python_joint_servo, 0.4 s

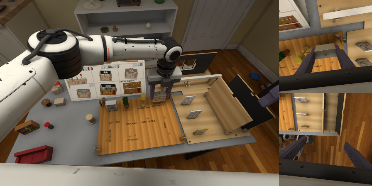R joints -6 97 24 118 -74 103 -151, 330 -410 288, 0 0 -100, 5 -100 0, 128. L joints 86 -7 -102 62 93 -78 78, 476 -83 85, 0 0 -100, 16 -99 0, 61. Torso joints 386. Base. Head 2 54. Camera 143 2 565, 59 2 -81, 3 -100 0
right.servo_j([-0.103, 1.697, 0.426, 2.064, -1.299, 1.793, -2.636])
right.gripper.move(0.128)
left.servo_j([1.507, -0.121, -1.788, 1.084, 1.617, -1.357, 1.365])
left.gripper.move(0.061)
torso.move(0.386)
base.move(0.000, 0.000, 0.000)
head.move(0.033, 0.944)

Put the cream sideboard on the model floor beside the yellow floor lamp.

right.servo_j([-0.103, 1.696, 0.425, 2.064, -1.300, 1.793, -2.637])
left.servo_j([1.480, -0.131, -1.823, 1.064, 1.611, -1.315, 1.358])
left.gripper.move(0.057)
